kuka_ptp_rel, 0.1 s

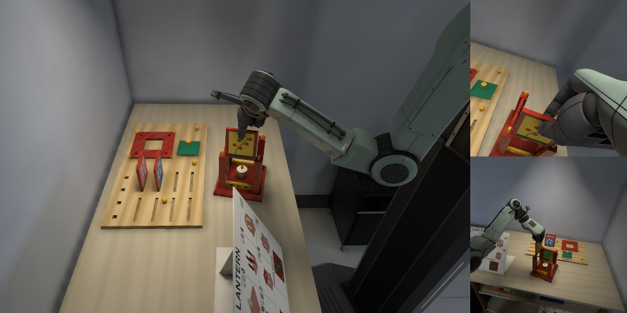R joints 29 2 116 -41 -106 83, 381 -324 267, 15 -13 -98, -57 -82 2, 0, tips 19 44 149, 22 66 151, 8 53 78, -13 50 70. Torso joints 829. Base. Camera 648 402 846, -24 -71 -66, -96 29 3

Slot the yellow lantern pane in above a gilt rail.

PTP_REL {A1 0.02, A2 -0.57, A3 -1.52, A4 0.38, A5 1.59, A6 1.40}
GRIP(0.2)
